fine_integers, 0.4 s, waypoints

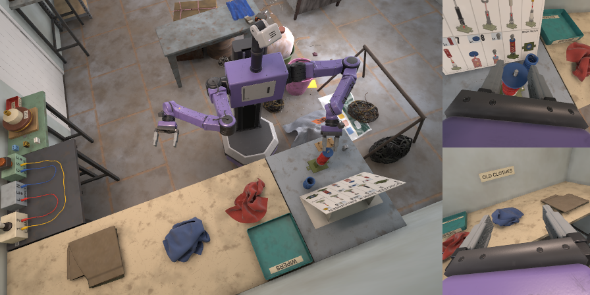R 386 -561 318, 97 -24 -10, -24 -97 4, 94. L 552 289 229, 81 -20 -55, -24 -97 0, 47. Base. Camera 995 -277 1488, -41 0 -91, 17 98 -8
38555,-56121,31846,21822,-2316,19735,9400,55161,28860,22890,26474,-3210,14317,4665,0,0,0

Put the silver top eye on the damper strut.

38526,-56129,31852,21820,-2318,19738,9400,52955,34319,23560,28185,-2442,11418,4611,-7,0,3
